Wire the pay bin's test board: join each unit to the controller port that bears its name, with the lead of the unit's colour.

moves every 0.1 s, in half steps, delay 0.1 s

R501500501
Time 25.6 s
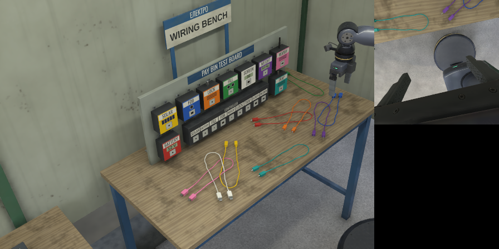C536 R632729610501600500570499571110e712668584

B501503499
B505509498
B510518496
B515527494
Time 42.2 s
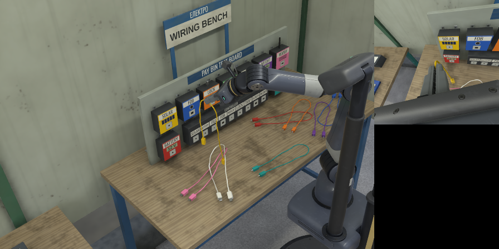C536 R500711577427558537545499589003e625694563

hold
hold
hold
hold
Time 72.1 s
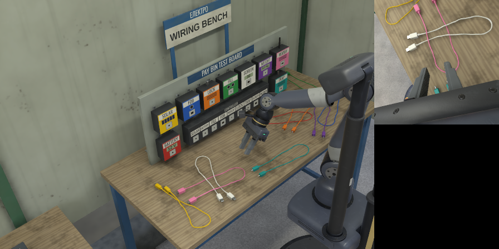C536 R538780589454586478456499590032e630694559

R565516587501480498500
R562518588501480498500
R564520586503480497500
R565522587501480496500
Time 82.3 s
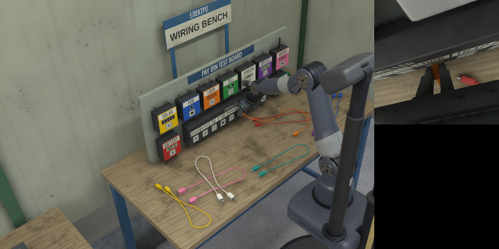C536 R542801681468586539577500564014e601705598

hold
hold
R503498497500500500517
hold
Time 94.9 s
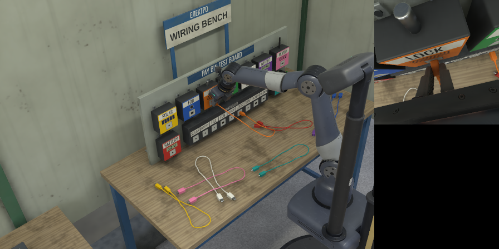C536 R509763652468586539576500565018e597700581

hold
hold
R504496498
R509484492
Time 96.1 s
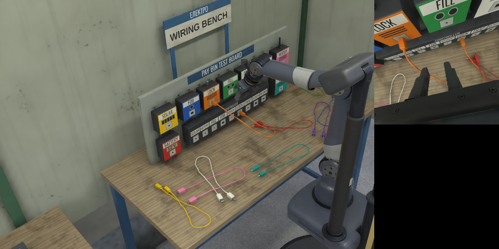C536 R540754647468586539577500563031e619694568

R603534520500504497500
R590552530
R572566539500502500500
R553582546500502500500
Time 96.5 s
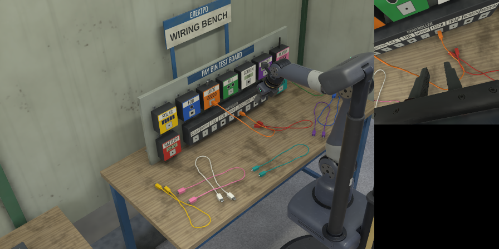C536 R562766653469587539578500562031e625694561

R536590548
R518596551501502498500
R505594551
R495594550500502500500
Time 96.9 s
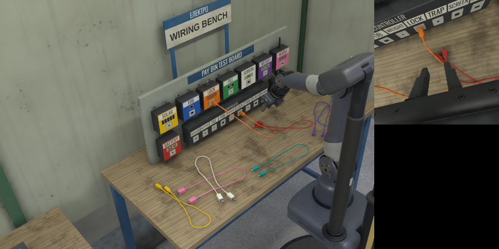C536 R567783662470587540579499561031e621694569

R492588548
R491564536
R492542522
R495518509
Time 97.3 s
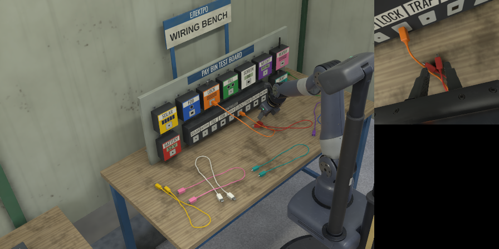C536 R566801671470587540579500561031e612698588

R499504502
hold
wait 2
R493504512500502500494
R486508527
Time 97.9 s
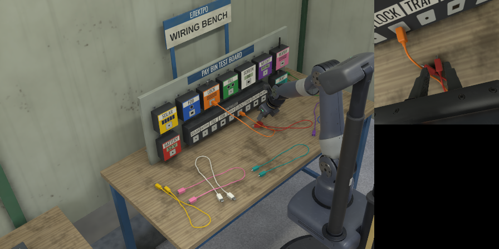C536 R565802672470587540579500561031e612699588

R483510533500502500500
R484508529
R492512516500502500500
R499518504
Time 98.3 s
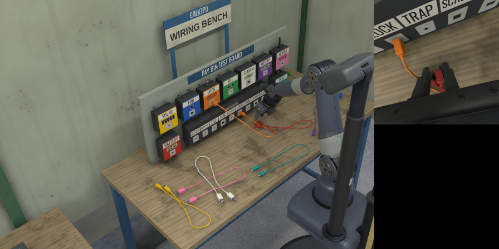C536 R562804678471587540580500560025e609701594

R501524498
R501526498
R500522500
R503518500
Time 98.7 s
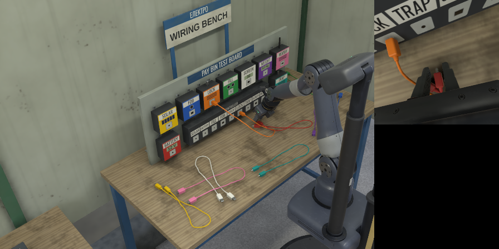C536 R562810679471587540581500559025e607703598

R505512494
R509504489
R511500486
R513502485
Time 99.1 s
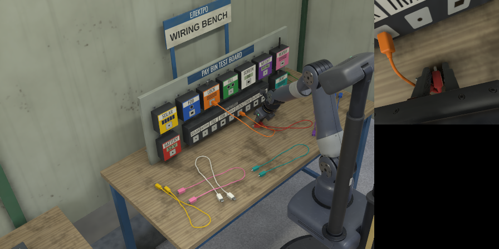C536 R562812678471587540581500559025e607703598

R511504486
R510504488
R506502492
R504500495
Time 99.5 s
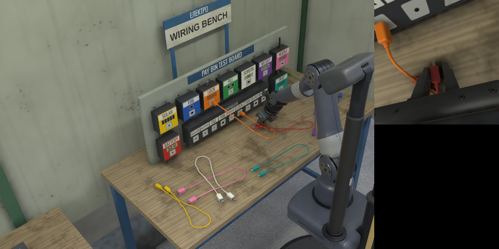C536 R564812675471587541581500559025e608702596

hold
hold
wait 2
R500500500500500500475
hold
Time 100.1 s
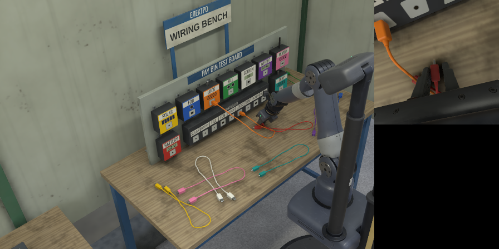C536 R565812674471587541581500559025e608702596

hold
hold
hold
hold
R503492500
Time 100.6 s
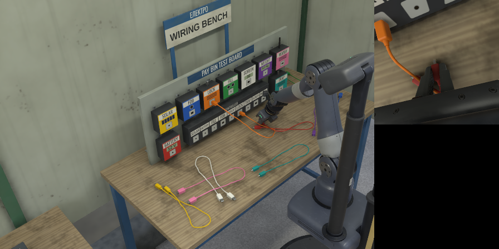C536 R565812674471587540581500559014e608702596

R501474498
R502448488
R505426468
R508416447500498500500
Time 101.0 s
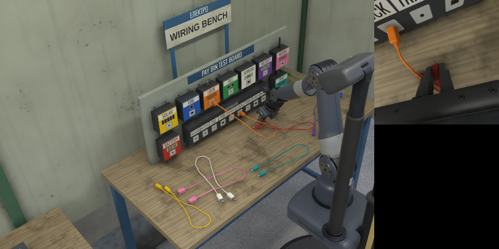C536 R565802671471587541581500559014e612699588

R510420428
R510426415
R508430411
R501432410500498500500
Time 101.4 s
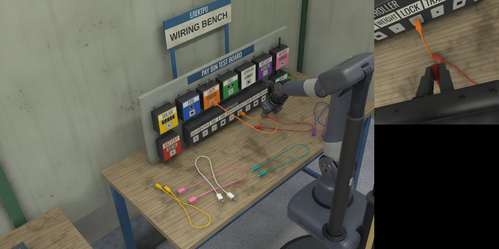C536 R566786654471586541580499560014e622694566

R493436411
R483440411
R470446408497498500500
R449460417
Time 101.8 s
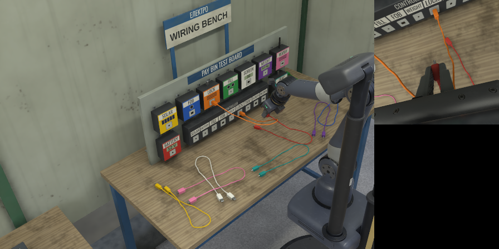C536 R563774637470586541580499560014e631695553

R428478430497496500500
R407500449
R398522470
R395540492500498500500
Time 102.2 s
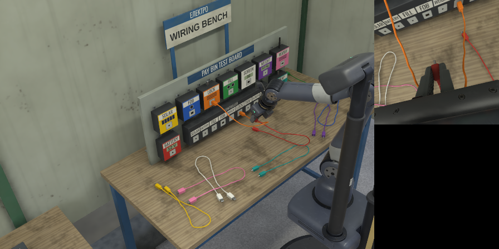C536 R547771624470587540579499561014e634695556

R400550505
R404554516500498503500
R406556523
R412558528
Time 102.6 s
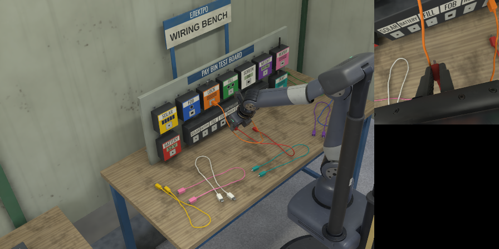C536 R523783626470587540578499562014e609696570

R421556530500498500500
R431552534
R444546537
R458540535
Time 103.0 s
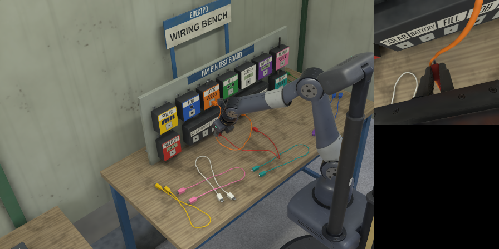C536 R509793633470587539578499563014e595700577

R472530531
R485518521
R494506511
hold
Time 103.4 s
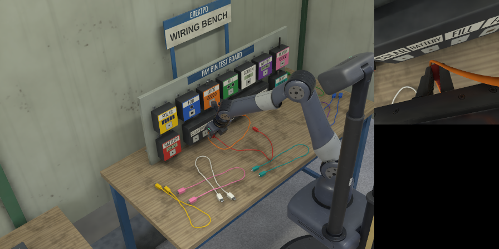C536 R503799639469587539578499563014e586705582

hold
hold
R500500503506498508500
R496502505514498514500
R496504505517500514500
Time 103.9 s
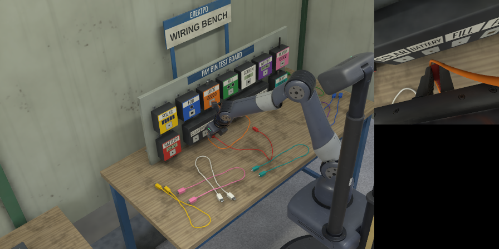C536 R503800639466584542577500563014e586705582

R495504506517500514500
R496504507517498514500
R495504506514498514500
R495502506510498510500
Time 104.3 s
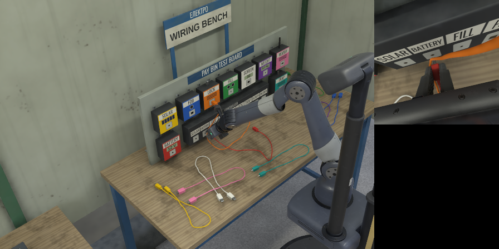C536 R501801641457574552577499564014e586704581

R495500506
R495498509
R493498512
R490498515502500501500
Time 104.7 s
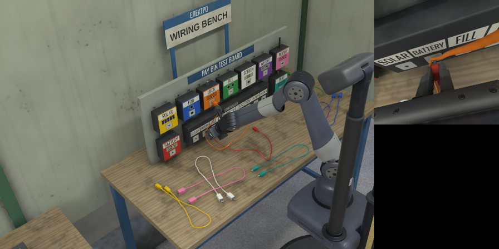C536 R499801642455571554576500565014e585705582

R488498518
R483496520503500503500
R481496523505500504500
R482496522
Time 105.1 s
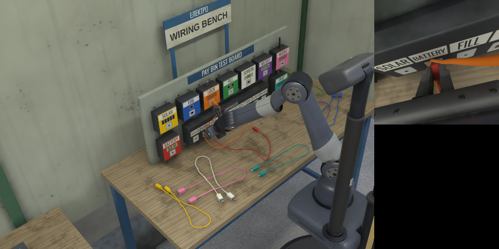C536 R498801644455571554576499565014e583706583

hold
R491496511500502503500
R499496502499502502500
R502496501
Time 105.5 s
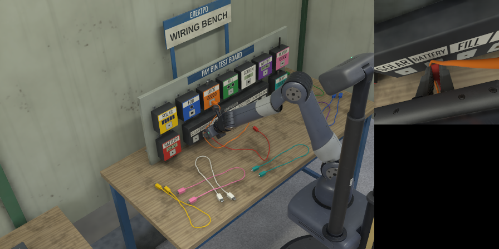C536 R498801644455571554576500565014e584706583

hold
hold
R500496503500500500510
R500496503500500500505
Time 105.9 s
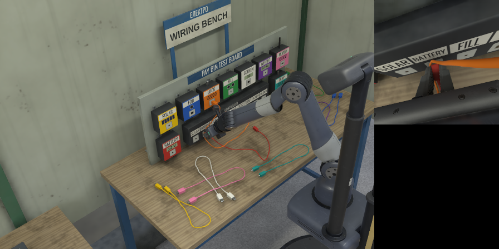C536 R498801644455571554576500565017e584706583

hold
R497498503
R499498502
R501498498
R504498495502500501500
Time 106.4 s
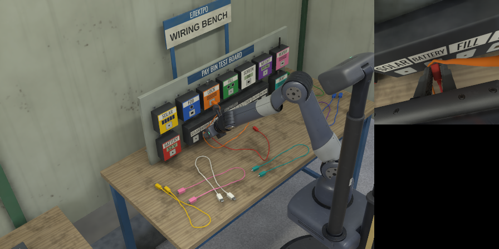C536 R498801644455571554576500565019e584706583

R506498492
R509498492
hold
hold
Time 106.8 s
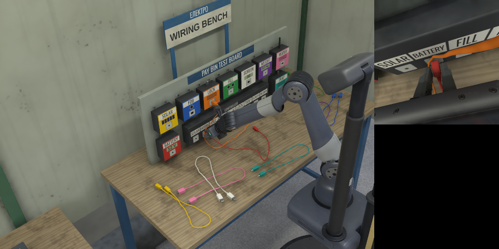C536 R499801643455571554576499565019e585705582

hold
R503498500500500500481
hold
hold
hold
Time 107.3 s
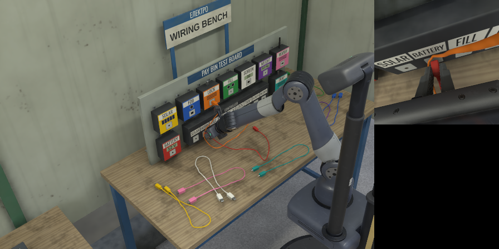C536 R499801643455571554576499565014e585705582

R499498502
R494498508502500501500
R489498514503500503500
R483498520
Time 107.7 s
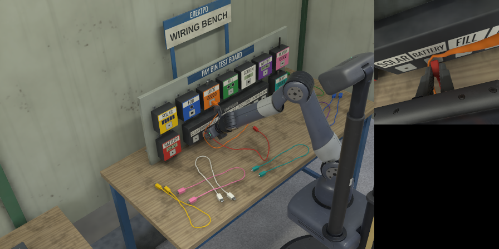C536 R499801643455571554576499565014e585705582

R482498522503500505500
R483498520
R489498514503500503500
R496498505500500500500
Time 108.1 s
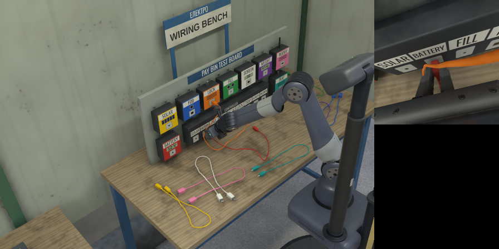C536 R499801643455571555577499564014e584706582

R502500501
hold
R500500503
hold
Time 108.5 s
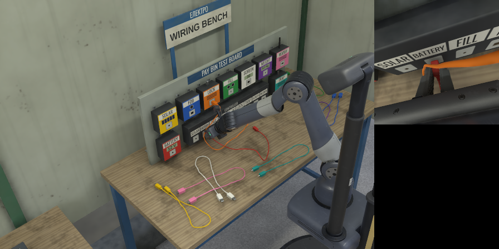C536 R499801643455571554576499564014e584705582

hold
R495498509502500501500
R490498515503500503500
R483498520503500505500
R480498525
R480498525
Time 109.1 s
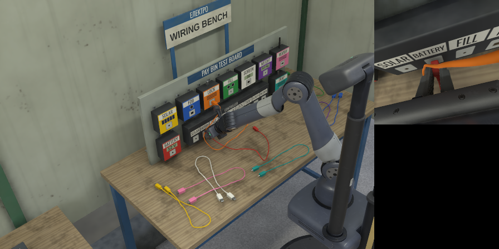C536 R499801643455571554576499564014e584706583

R481498523
R490498512503500503500
R499500502500500500500
R503500500
